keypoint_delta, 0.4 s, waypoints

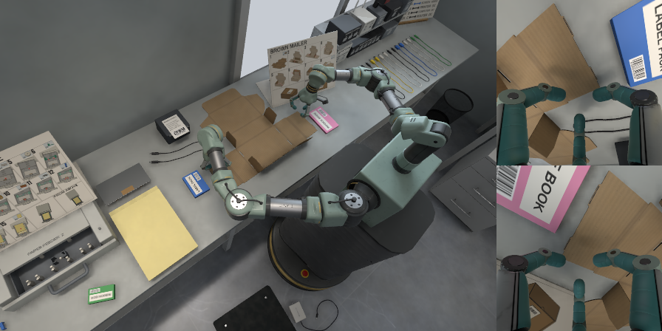R 409 1147 963, -11 99 -9, -77 -14 -62, 44, tips 0 -30 132, 26 15 133, -25 15 132. L -4 1137 625, 11 99 9, -77 14 -62, 44, tips 0 30 132, 26 -15 132, -26 -15 132. Base. Camera 1190, 11 87 48, 99 -12 0

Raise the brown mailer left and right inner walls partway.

R497540510497499498504500504t500500500i500499500m500500500 L486549503495500497501500503t500500500i500500500m500500500 B500500500
